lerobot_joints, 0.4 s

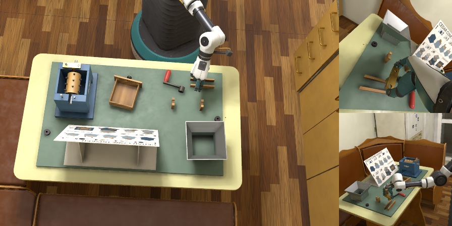R joints 37 -7 53 -35 -65 54, 626 -236 101, 1 0 -100, 73 -69 0, 75, tips 15 5 125, 24 96 127, 7 94 126, -10 43 56, -22 42 51. Torso joints 399. Base. Camera 1202 -860 1817, -27 22 -94, 47 88 8
{"j1.pos": 36.9, "j2.pos": -6.6, "j3.pos": 53.2, "j4.pos": -34.7, "j5.pos": -65.3, "j6.pos": 54.2, "grip.pos": 78, "thumb_x.pos": 15.3, "thumb_y.pos": 4.6, "thumb_z.pos": 124.9, "index_x.pos": 23.5, "index_y.pos": 95.6, "index_z.pos": 127.3, "middle_x.pos": 6.6, "middle_y.pos": 94.2, "middle_z.pos": 125.6, "ring_x.pos": -10.3, "ring_y.pos": 42.5, "ring_z.pos": 55.6, "little_x.pos": -22.0, "little_y.pos": 42.0, "little_z.pos": 50.7, "t1.pos": 399.0, "forward.pos": 0.0, "left.pos": 0.0, "turn_left.pos": 0.0}

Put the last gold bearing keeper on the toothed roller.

{"j1.pos": 37.4, "j2.pos": 0.6, "j3.pos": 59.2, "j4.pos": -31.2, "j5.pos": -74.7, "j6.pos": 58.1, "grip.pos": 63, "thumb_x.pos": 14.8, "thumb_y.pos": 22.6, "thumb_z.pos": 124.0, "index_x.pos": 23.5, "index_y.pos": 93.2, "index_z.pos": 127.8, "middle_x.pos": 6.6, "middle_y.pos": 79.4, "middle_z.pos": 124.5, "ring_x.pos": -10.6, "ring_y.pos": 42.8, "ring_z.pos": 55.3, "little_x.pos": -21.4, "little_y.pos": 41.1, "little_z.pos": 51.3, "t1.pos": 399.0, "forward.pos": -0.1, "left.pos": 0.0, "turn_left.pos": 0.0}
